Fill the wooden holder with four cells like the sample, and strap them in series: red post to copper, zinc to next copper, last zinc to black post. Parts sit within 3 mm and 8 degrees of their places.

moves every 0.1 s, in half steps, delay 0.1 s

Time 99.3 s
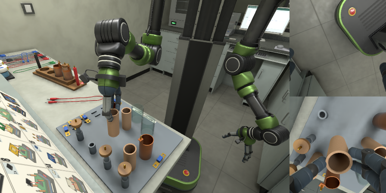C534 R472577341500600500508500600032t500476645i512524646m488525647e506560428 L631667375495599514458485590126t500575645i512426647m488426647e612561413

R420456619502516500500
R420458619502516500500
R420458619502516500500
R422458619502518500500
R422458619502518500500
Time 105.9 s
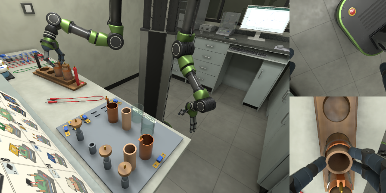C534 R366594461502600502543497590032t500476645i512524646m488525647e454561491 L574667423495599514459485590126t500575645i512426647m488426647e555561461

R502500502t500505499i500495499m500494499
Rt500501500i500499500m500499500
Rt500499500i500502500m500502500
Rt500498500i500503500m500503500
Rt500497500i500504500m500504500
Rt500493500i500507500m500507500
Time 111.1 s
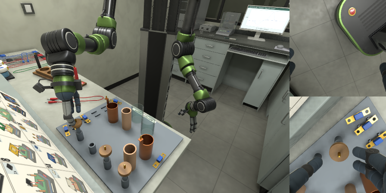C534 R440591342500600500475500597046t500468645i512531647m488531646e449548443 L574667423495599514459485590126t500575645i512426647m488426647e555561461

R499542504i500495500
R499524504t500504500i500495500m500495500
Rt500504500i500495500m500495500
R500502502t500504500i500495500m500495500
Rt500504501i500494500m500501500
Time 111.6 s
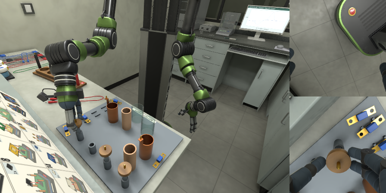C534 R440598342500600500475500597033t500474645i512523647m488524647e449548444 L574667423495599514459485590126t500575645i512426647m488426647e555561461

Rt500501500i500498499m500498499
Rt500506498i500495498m500494498
R500490502t500510496i500491497m500490497
R500474502t500508498i500493498m500493499
R500444502t500508498i500492498m500492499
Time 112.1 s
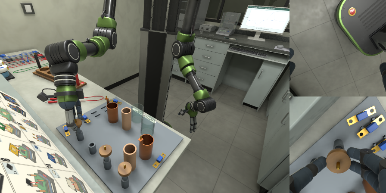C534 R440597342500600500475500597030t500476645i512522647m488523646e449548444 L574667423495599514459485590126t500575645i512426647m488426647e555561461

R502412502
R496396510t500509498i500491498m500492498
R488398524500504502500t500511496i500491497m500491497
R469420552500508500500t500512496i500490497m500490497
R450444583500512500500
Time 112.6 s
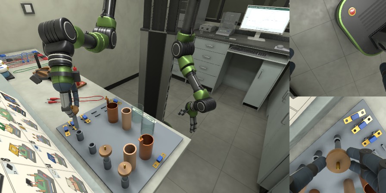C534 R439580344500600500477500597030t500476645i512522647m488523647e448548444 L574667423495599514459485590126t500575645i512426647m488426647e555561461

R433462609500516500500
R425472621500516500500
R422476627500518500500
R422478627502518500500
R422480627502518500500
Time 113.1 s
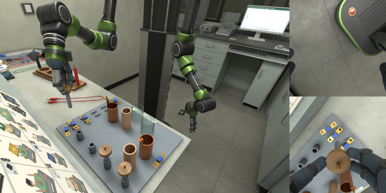C534 R426574364500600499486501599030t500476645i512522647m488523647e446554456 L574667423495599514459485590126t500575645i512426647m488426647e555561461

R422480627502518500500
R422480627502518500500
R422480629500518500500
R422480627500518500500
R422480627500518500500
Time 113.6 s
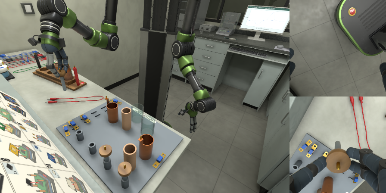C534 R411570389500600499499501600030t500476645i512522647m488523647e446558471 L574667423495599514459485590126t500575645i512426647m488426647e555561461

R422480627502518500500
R422478627502520500500
R422478627502518500500
R422480627502518500500
R422480627500518500500
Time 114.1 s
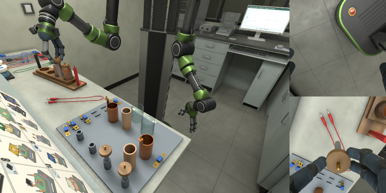C534 R394566417500600499513501599030t500476645i512522647m488523647e447560483 L574667423495599514459485590126t500575645i512426647m488426647e555561461

R422480627500518500500
R424478627500520500500
R424478627502518500500
R422480627502518500500
R422482627502518500500
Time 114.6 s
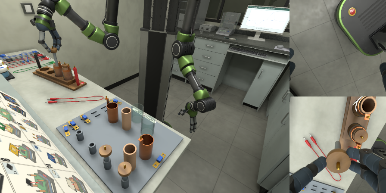C534 R380562439500600498524502597030t500476645i512522647m488523647e445560486 L574667423495599514459485590126t500575645i512426647m488426647e555561461

R428494618502518500500
R436514603502516500500
R454534580502512500500
R471542550
R488536526
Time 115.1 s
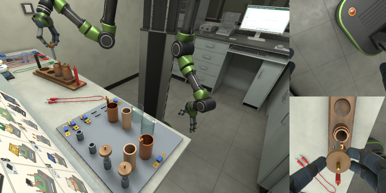C534 R367564460501600499534501594030t500476645i512522647m488523647e440560488 L574667423495599514459485590126t500575645i512426647m488426647e555561461

R496522510
hold
hold
hold
hold
R502516500502500500500
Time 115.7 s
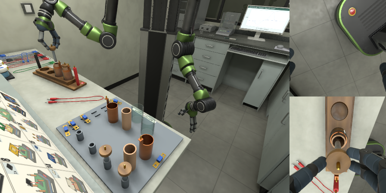C534 R366568462500600499535500594030t500476645i512522647m488523647e443560489 L574667423495599514459485590126t500575645i512426647m488426647e555561461

R502534500502500498500
R502544500
R502548500502500498500
R502556502
R502568502
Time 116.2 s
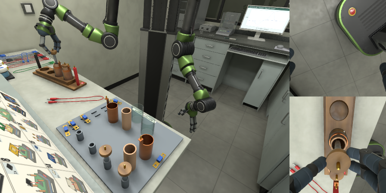C534 R366576462501600501535499594030t500476645i512522647m488523647e446561490 L574667423495599514459485590126t500575645i512426647m488426647e555561461

R502572502
R502570500
R502556500
R502542500
R502524502
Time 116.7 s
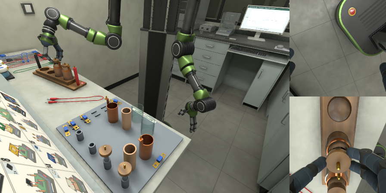C534 R366588461502600501535498594030t500476645i512522647m488523647e451561490 L574667423495599514459485590126t500575645i512426647m488426647e555561461

hold
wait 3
Rt500506499i500495499m500495499
R502500500t500499500i500499500m500499500
Rt500498500i500502500m500502500
Rt500497500i500503500m500503500
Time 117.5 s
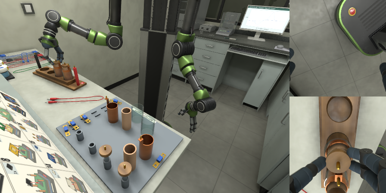C534 R366591462501600501535499594032t500474645i512522647m488523647e452561491 L574667423495599514459485590126t500575645i512426647m488426647e555561461

Rt500497500i500504500m500504500
R500500502t500495500i500508500m500507500
Rm500505500
Ri500505500
hold
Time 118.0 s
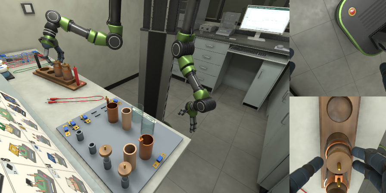C534 R366591462501600501535499594045t500468645i512531647m488531647e452561491 L574667423495599514459485590126t500575645i512426647m488426647e555561461

R502490500
R502472500
R511450494500498500500t500491501i500508500m500509500
R529430483500492500500t500490501i500509500m500510500
R555430464500484500500
R584444445500476500500t500496500
